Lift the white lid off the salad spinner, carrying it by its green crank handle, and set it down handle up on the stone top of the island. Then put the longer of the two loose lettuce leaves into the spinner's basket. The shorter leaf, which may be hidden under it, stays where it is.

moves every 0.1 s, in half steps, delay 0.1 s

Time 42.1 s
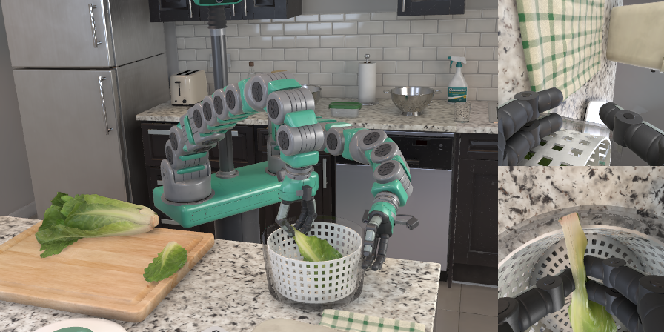C518 R519649581493599511586500551000t500490644i512507645m488509645e495576630 L557653550459544420480410461029t500524646i512477647m488477647e563618665

R491498502t500507497 L477502512
R494500501 L480500510
R496506501 L482500507
R498510500 L485500505
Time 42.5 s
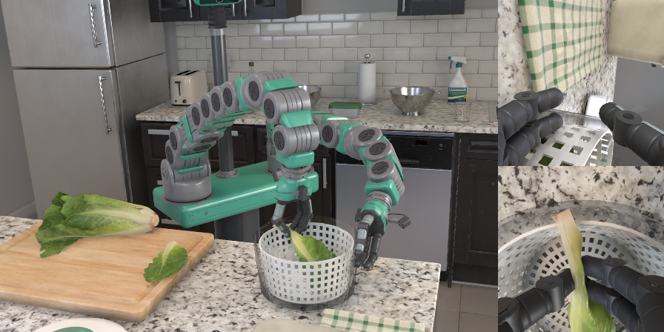C518 R517649582493599511586500551000t500490644i512506645m488508645e494575630 L553653552459544420480410461029t500524646i512477647m488477647e561613667

R500514498
R502518498
R504522499
R504524499 Lm500500499
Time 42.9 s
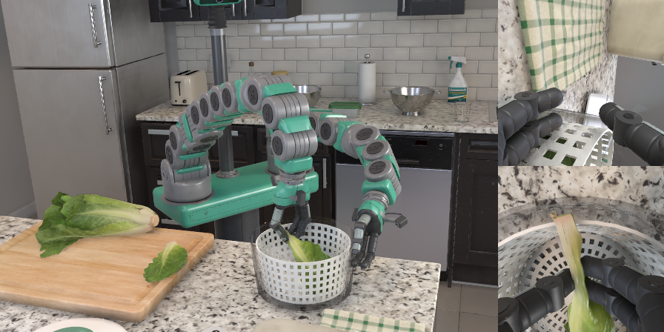C518 R516652582493599511586500551000t500490644i512506645m488508645e493575630 L552653552460544420479410462029t500524646i512477647m488477647e560612668

R504524499 L493500503
R504524499
R504522499
R504516499
